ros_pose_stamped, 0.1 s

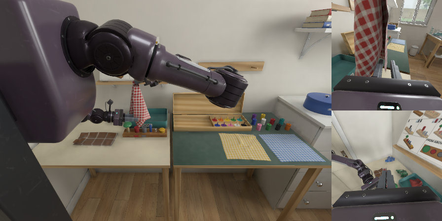R 503 -170 1228, 36 87 -34, 92 -38 0, 2. L 463 -146 1023, 24 -95 -21, -97 -24 0, 20. Base. Camera -288 -349 1482, 88 3 -48, 3 -100 -2
right_pose: {position: {x: 0.5026, y: -0.1699, z: 1.2279}, orientation: {x: -0.682, y: -0.455, z: -0.476, w: 0.320}}
right_gripper: {position: 0.0018}
left_pose: {position: {x: 0.4626, y: -0.1456, z: 1.0233}, orientation: {x: 0.612, y: -0.479, z: 0.496, w: 0.387}}
left_gripper: {position: 0.0205}
base: {forward: 0.0000, left: 0.0000, turn_left: 0.000}

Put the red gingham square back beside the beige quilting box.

right_pose: {position: {x: 0.5026, y: -0.1699, z: 1.2279}, orientation: {x: -0.682, y: -0.455, z: -0.475, w: 0.320}}
right_gripper: {position: 0.0015}
left_pose: {position: {x: 0.4644, y: -0.1493, z: 1.0214}, orientation: {x: 0.612, y: -0.479, z: 0.496, w: 0.387}}
base: {forward: 0.0001, left: 0.0000, turn_left: 0.000}
